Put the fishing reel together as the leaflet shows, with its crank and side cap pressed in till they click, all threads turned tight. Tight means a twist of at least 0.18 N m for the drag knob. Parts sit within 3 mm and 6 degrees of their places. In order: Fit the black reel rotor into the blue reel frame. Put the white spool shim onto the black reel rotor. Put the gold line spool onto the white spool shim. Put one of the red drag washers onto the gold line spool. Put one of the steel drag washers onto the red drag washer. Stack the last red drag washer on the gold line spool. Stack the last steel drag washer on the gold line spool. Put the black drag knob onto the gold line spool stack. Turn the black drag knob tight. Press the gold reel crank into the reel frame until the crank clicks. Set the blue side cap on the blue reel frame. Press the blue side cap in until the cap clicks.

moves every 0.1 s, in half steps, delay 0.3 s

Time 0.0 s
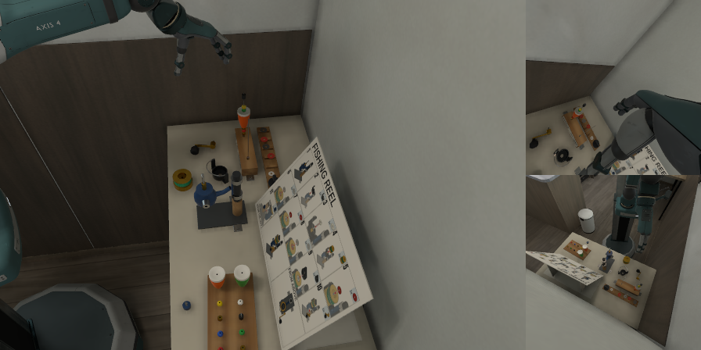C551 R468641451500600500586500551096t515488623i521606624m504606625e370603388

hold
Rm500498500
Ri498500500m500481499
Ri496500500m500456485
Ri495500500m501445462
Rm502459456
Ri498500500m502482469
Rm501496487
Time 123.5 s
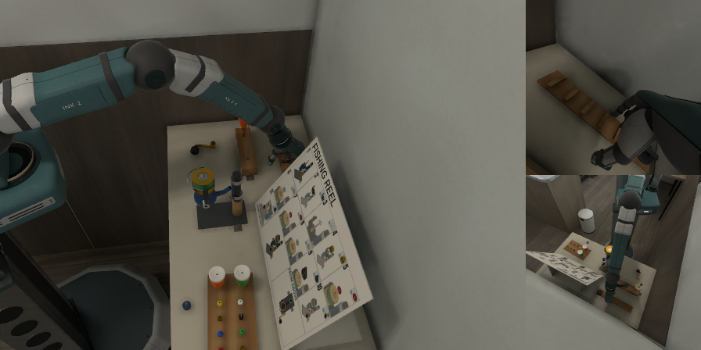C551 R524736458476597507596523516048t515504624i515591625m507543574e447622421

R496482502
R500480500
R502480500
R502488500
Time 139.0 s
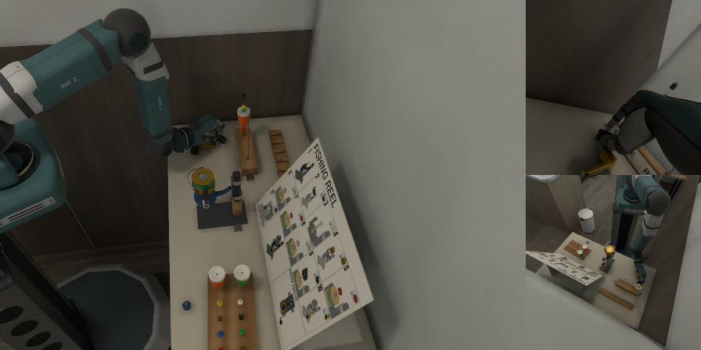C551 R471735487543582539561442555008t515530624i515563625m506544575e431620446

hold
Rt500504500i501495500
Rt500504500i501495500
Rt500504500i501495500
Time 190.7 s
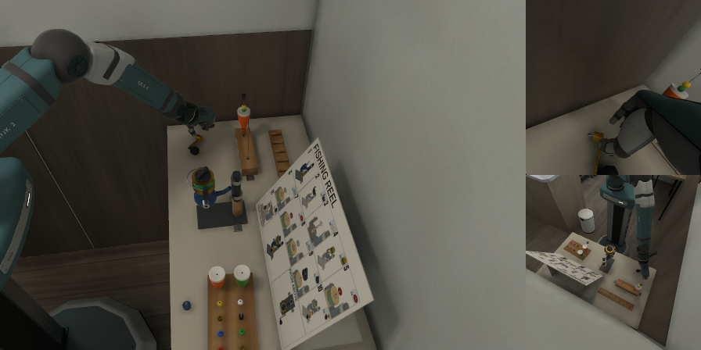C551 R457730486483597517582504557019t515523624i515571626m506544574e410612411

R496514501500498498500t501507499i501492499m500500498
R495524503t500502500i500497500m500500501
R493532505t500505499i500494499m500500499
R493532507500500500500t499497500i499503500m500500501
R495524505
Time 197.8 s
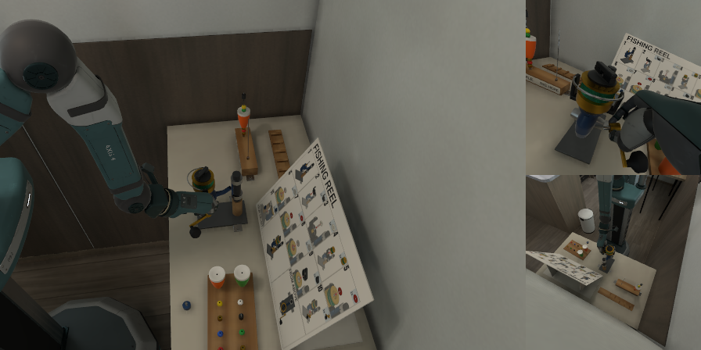C551 R468717399508594534600491502000t505544620i517567624m507545563e423585372

hold
R501498494498500500500t519537475
R502498488
R502500486498500500500
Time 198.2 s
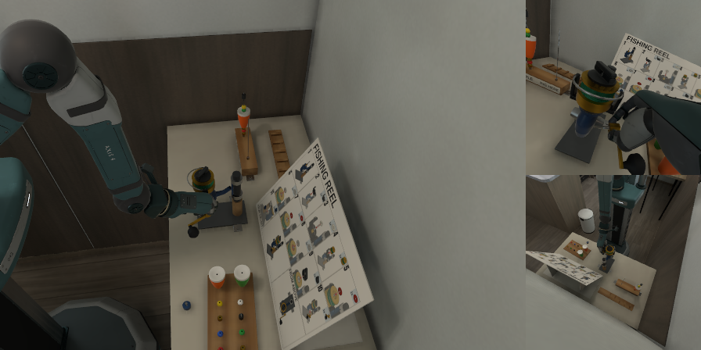C551 R468717399508594534600491502000t508543621i517566624m507545563e423585372

R504500489498500500500t511539474i514445461
R503500492498500500500
R500498498t503539474
hold
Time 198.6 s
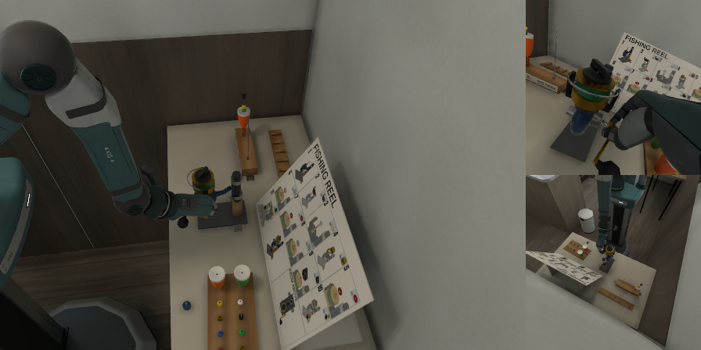C551 R468717397508594532600491502000t519541622i515566624m507545563e423584371

hold
Rt501538475
hold
hold
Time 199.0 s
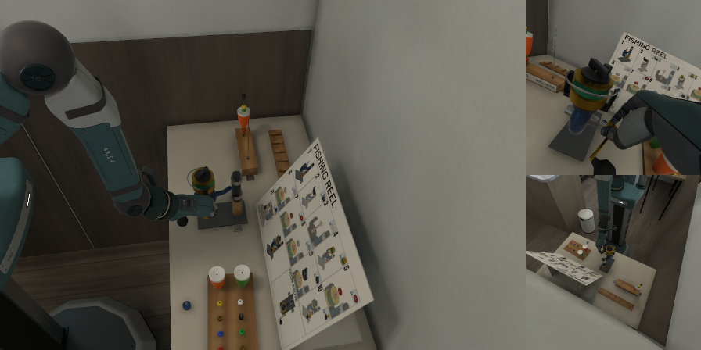C551 R468717396508595531600491502000t522542622i515566624m507545563e423584371

hold
hold
R500500498
Rt500538475i514445460
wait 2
Rt500533480i512449468
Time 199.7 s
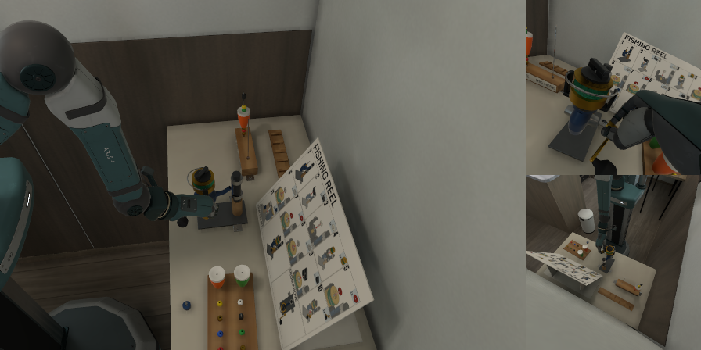C551 R468717396508595531600490502000t521542622i515566624m507545563e423584371

Rt499527486i510454475m500501499
Rt497521490i508459480
Rt498517493i507464485
Ri506470487
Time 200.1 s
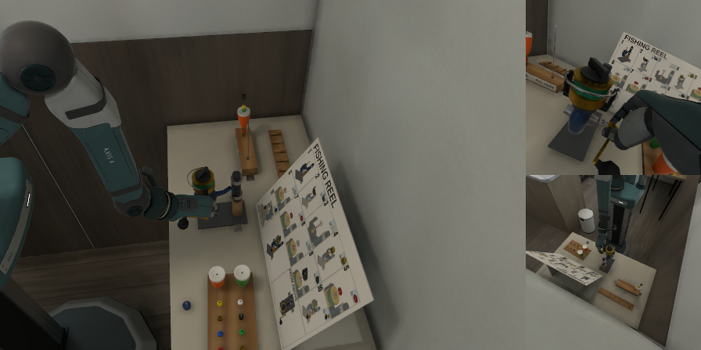C551 R468717396508595531600490502000t519541622i515566624m507545563e423584371

Rt504526491i504477490
Rt506526491i504480491
Ri503481492m500500501
Rt506525492i503482492
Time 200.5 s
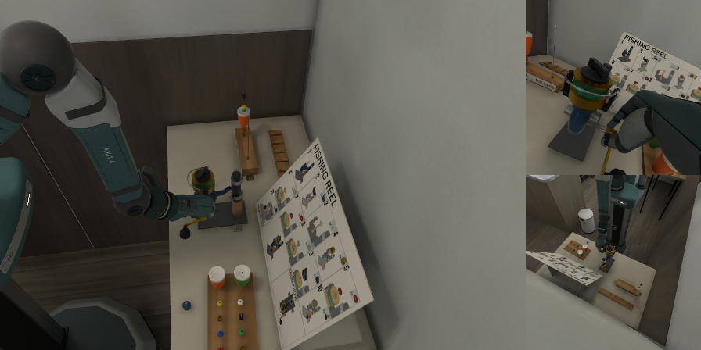C551 R468717396508595531600490502006t512530625i516556623m507546562e423584371

Rt506524492
R500500498t508522493
R502502486498502502500i501482492
R503506474495504505500i502482492
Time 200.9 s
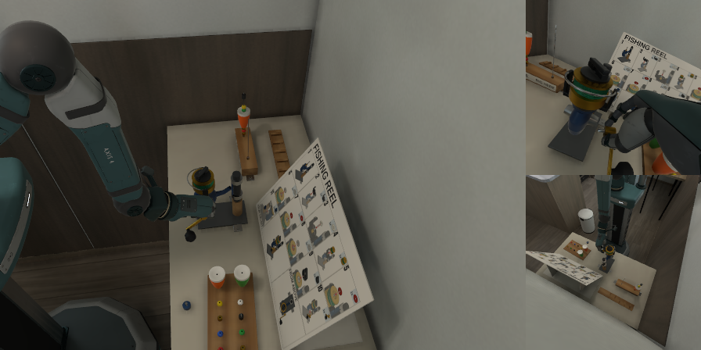C551 R468717396508595531600490502004t511532625i522556624m507546562e423584371

R501516472488498512500i503483493
R498530477480490519500
R497546481475484526500
R497554485472480532500
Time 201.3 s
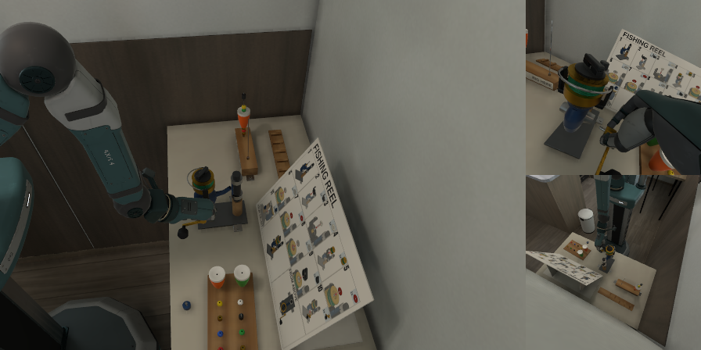C551 R469718394508595530600492501006t515531625i516557624m507546563e424584369

R496556489477480528500
R497552491484486520500
R499542496
R498530498498498502500
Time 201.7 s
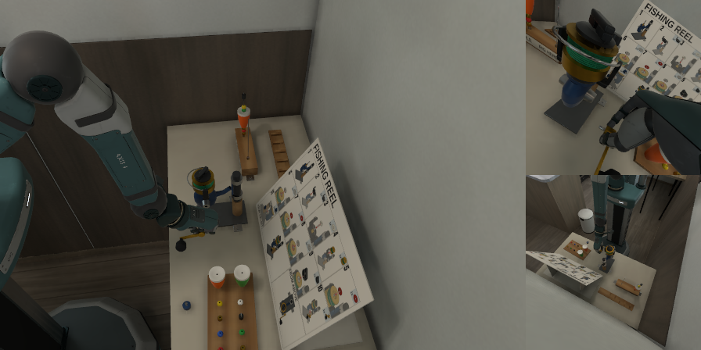C551 R467726389490598515599508510006t516531625i517558624m507546563e426587369

hold
R500504500
hold
hold
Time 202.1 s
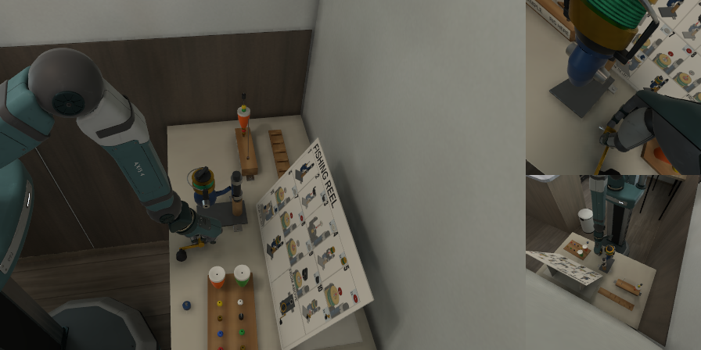C551 R466737387477597504596522517006t516531625i517558624m507546563e431594370

Rt502517494i501487495
Rt501506499i500496499
Rt500499500i500501500
R500498498t500497500i501503500
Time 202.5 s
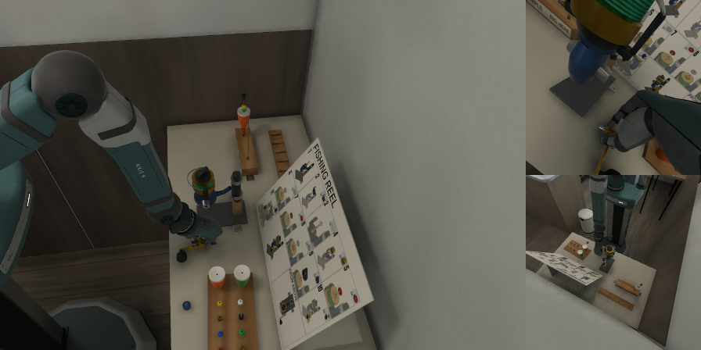C551 R466738387478597504596521517006t516531625i517558624m507546563e431595370

Rt500495500i501505500
Rt500491499i500510501m500498504
Rt500494499i499509501m500499506
Rt499498499i498504501m500500506
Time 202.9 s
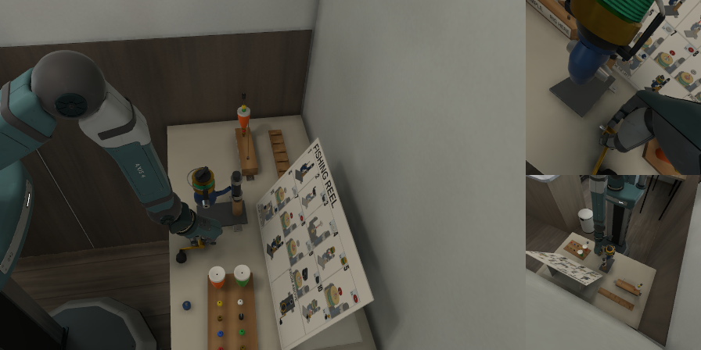C551 R466737387478597504596521517009t516529626i516560624m507546563e431595370

Rm500500506
Rt499502500m499499505
R500498500
R500494500t500501500m500500502
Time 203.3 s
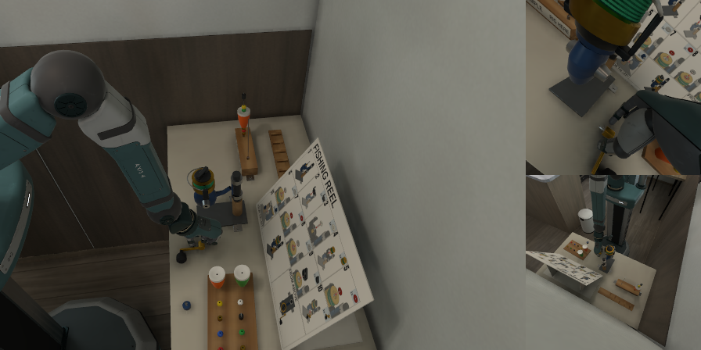C551 R466737387478597504596521517020t516522625i516569625m507544567e431595370

R500490500m500500502
R498480498505506497500
R497474493508512491500
R496474489515520484500
